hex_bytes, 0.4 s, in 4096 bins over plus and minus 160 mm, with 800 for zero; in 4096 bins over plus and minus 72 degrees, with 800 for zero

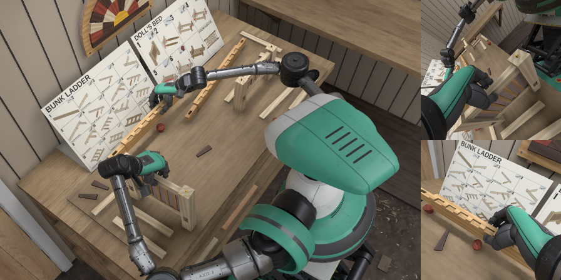R -201 1195 982, -30 93 -23, -88 -18 43, 18, tips 17 29 124, 21 64 126, 4 61 125, -12 58 121, -28 58 109. L -163 1096 625, 3 100 4, -72 5 -70, 12, tips 17 -33 124, 21 -61 126, 3 -57 125, -12 -54 122, -28 -54 109. Base. Camera 1320, 0 82 58, 100 0 0

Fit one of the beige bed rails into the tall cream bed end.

7CA4307318108177D9F75800800800800800800800800800800800800800800800800800800800800800FFF800800800800800800800800800800800800800800800800800800
